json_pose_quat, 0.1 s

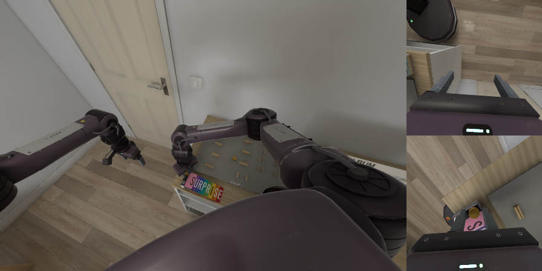R 425 -85 65, 0 0 -100, 27 -96 0, 38. L 573 138 134, 0 0 -100, 71 70 0, 96. Base. Head -26 52. Camera 126 -33 753, 56 -27 -79, -44 -90 0
{"right": {"position": [0.425, -0.085, 0.065], "rotation": [0.000, 0.991, 0.134, 0.000], "gripper": 0.038}, "left": {"position": [0.573, 0.138, 0.134], "rotation": [0.001, 0.386, 0.922, -0.001], "gripper": 0.096}, "base": [0.000, 0.000, 0.000], "head": [-0.450, 0.899]}

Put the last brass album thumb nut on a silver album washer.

{"right": {"position": [0.425, -0.086, 0.083], "rotation": [0.000, 0.990, 0.139, -0.001]}}
